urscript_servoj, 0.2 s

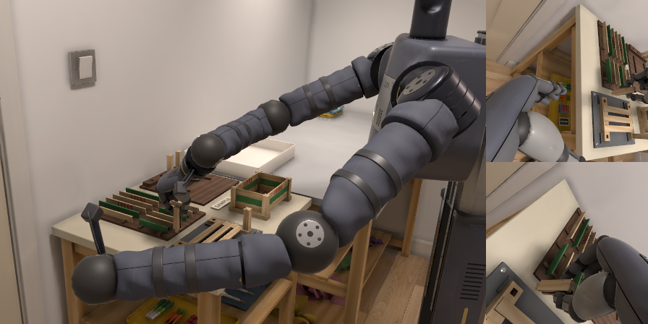R joints 62 -2 -80 71 21 -104 74, 570 15 90, -9 -33 -94, 96 -27 0, 4, tips 15 33 124, 16 58 125, 6 45 63, -10 43 56, -22 42 51. L joints 45 36 -27 42 103 -91 7, 567 279 112, -50 -83 -26, -81 33 49, 96, tips 15 12 123, 21 -106 124, 4 -106 125, -13 -107 122, -28 -104 102. Torso joints 684. Camera 314 1068 609, 9 -94 -34, -99 -11 4
servoj([1.0907, -0.0397, -1.3995, 1.2333, 0.3656, -1.8124, 1.2931]) # right
rq_move(243) # right
set_thumb([0.015, 0.033, 0.124]) # right
set_index([0.016, 0.058, 0.125]) # right
set_middle([0.006, 0.045, 0.063]) # right
set_ring([-0.010, 0.043, 0.056]) # right
set_little([-0.022, 0.042, 0.051]) # right
servoj([0.7887, 0.6224, -0.4679, 0.7326, 1.8051, -1.5825, 0.1194]) # left
rq_move(0) # left
set_thumb([0.015, 0.012, 0.123]) # left
set_index([0.021, -0.106, 0.124]) # left
set_middle([0.004, -0.106, 0.125]) # left
set_ring([-0.013, -0.107, 0.122]) # left
set_little([-0.028, -0.104, 0.102]) # left
set_torso([0.684])

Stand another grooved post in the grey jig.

servoj([1.1280, -0.1438, -1.4758, 1.0973, 0.4524, -1.8230, 1.4223]) # right
rq_move(255) # right
set_thumb([0.016, 0.043, 0.121]) # right
set_index([0.017, 0.050, 0.122]) # right
set_middle([0.006, 0.045, 0.062]) # right
set_ring([-0.010, 0.042, 0.056]) # right
set_little([-0.021, 0.042, 0.050]) # right
servoj([0.7872, 0.6230, -0.4676, 0.7376, 1.8052, -1.5812, 0.1232]) # left
